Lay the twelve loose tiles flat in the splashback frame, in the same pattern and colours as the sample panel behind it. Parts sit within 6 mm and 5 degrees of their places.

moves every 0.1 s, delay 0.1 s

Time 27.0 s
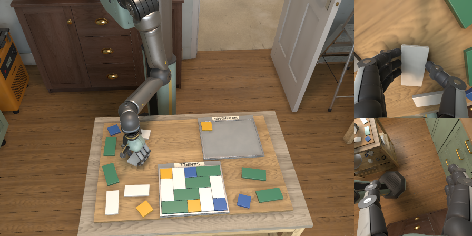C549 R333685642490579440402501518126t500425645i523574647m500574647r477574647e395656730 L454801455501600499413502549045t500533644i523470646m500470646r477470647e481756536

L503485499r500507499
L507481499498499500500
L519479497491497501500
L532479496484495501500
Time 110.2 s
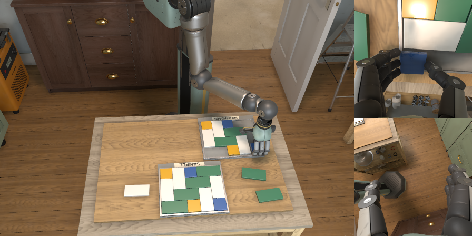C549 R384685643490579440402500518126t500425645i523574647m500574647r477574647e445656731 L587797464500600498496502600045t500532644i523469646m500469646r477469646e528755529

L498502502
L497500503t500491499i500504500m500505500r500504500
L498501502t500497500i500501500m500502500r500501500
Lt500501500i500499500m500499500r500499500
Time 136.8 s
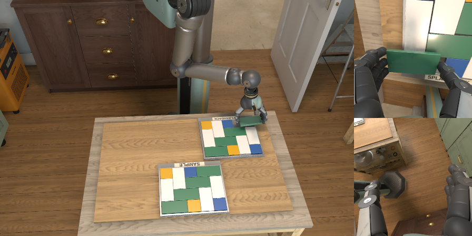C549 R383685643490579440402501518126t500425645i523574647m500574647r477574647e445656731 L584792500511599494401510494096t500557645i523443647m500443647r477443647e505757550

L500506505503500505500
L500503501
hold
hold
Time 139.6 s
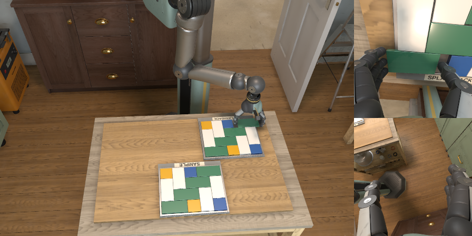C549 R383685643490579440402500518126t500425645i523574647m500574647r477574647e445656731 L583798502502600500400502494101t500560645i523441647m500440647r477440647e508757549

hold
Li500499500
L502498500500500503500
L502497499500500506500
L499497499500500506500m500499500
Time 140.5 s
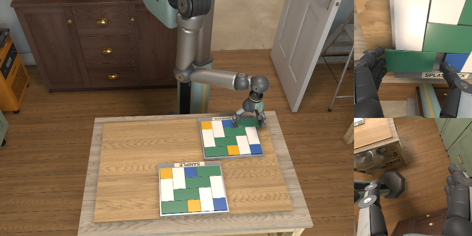C549 R384685643490579440402500518126t500425645i523574647m500574647r477574647e445656731 L582797502494600500400494494108t500564645i523438647m500438647r477438647e508757543

L488500499
L491500499
L495500499
hold
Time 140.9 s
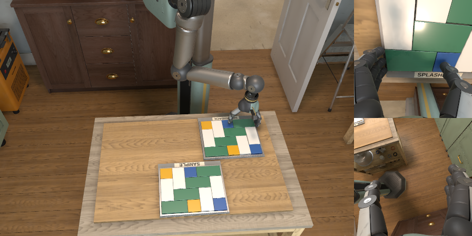C549 R383685643490579440402500518126t500425645i523574647m500574647r477574647e445656731 L577797502494600500400494494108t500564645i523438647m500438647r477438647e505757546

L499501500
hold
hold
L501498499500500499500
L501495499500500497500t500502500i500498500m500498500r500498500
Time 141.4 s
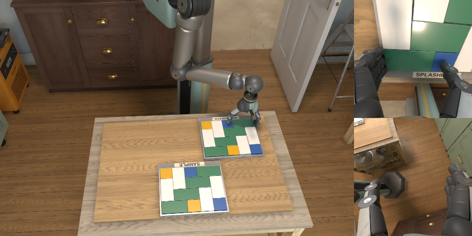C549 R383685643490579440402500518126t500425645i523574647m500574647r477574647e445656731 L577797502494600499400494494108t500564645i523438647m500438647r477438647e504757546

L501489498499501495500t500505500i500495500m500495500r500494500
L501483495498501494500t500508500i500492500m500492500r500491500
L501481487495503491500t500509500i500490500m500491500r500491500e493499505
L502482477492506487500r500494500e488498502
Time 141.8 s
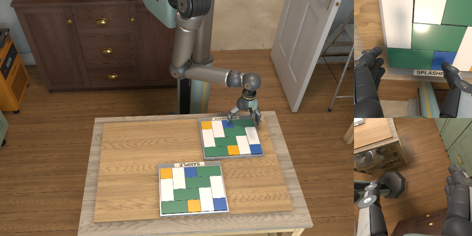C549 R383685643490579440402500518126t500425645i523574647m500574647r477574647e445656731 L577792501501600498400501495118t500568645i523433647m500433647r477432647e504757549

L501482466490509486500t500504500i500497500m500497500e491498500
L499480458491511488500
L497474455494512492500
L496469457496512497500
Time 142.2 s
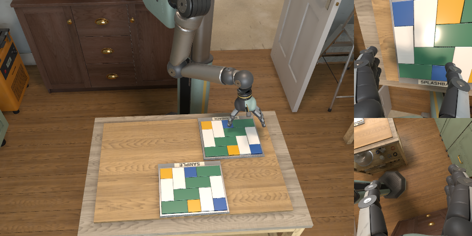C549 R383685643490579440402501518126t500425645i523574647m500574647r477574647e445656731 L577784487519597484402520506126t500575645i523426647m500426647r477426647e502756550

L494470460499510501500
L492474466502509502500
L493480475501507501500
L495485483499505499500
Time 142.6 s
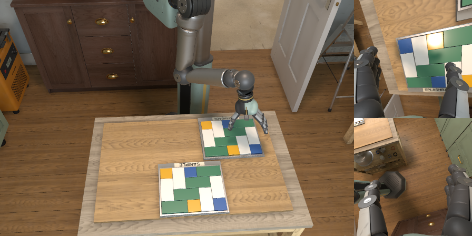C549 R383685643490579440402501518126t500425645i523574647m500574647r477574647e445656731 L574771469517596479405522522126t500576645i523426647m500426647r477426647e509757538

L497491491495503497500
L499496497493501495500
L499499500495500497500
hold
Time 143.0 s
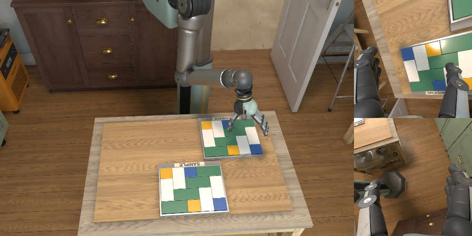C549 R383685643490579440402500518126t500425645i523574647m500574647r477574647e445656731 L572767464520594473407527525126t500576645i523426647m500426647r477426647e509757537

hold
hold
hold
hold
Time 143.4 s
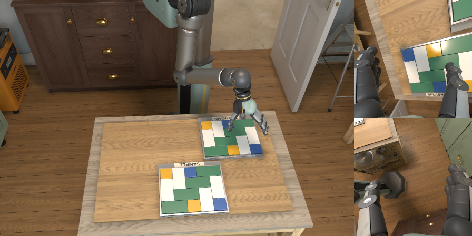C549 R383685643490579440402501518126t500425645i523574647m500574647r477574647e445656731 L572766464521593471407528524126t500576645i523426647m500426647r477426647e508757538

L501500500
hold
hold
hold
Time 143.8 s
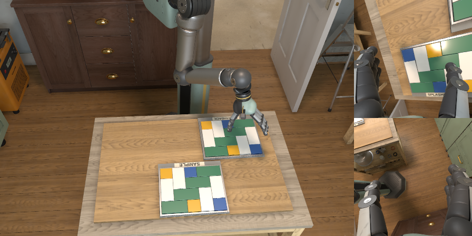C549 R383685643490579440402501518126t500425645i523574647m500574647r477574647e445656731 L572766464521593471407528524126t500576645i523426647m500426647r477426647e508757538

hold
hold
hold
hold
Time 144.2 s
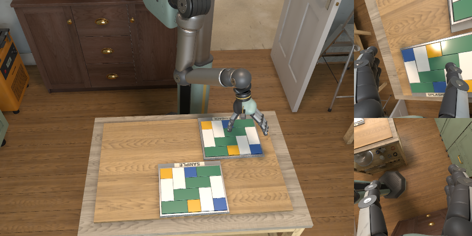C549 R383685643490579440402501518126t500425645i523574647m500574647r477574647e445656731 L572767464521593471407528524126t500576645i523426647m500426647r477426647e508757538

done
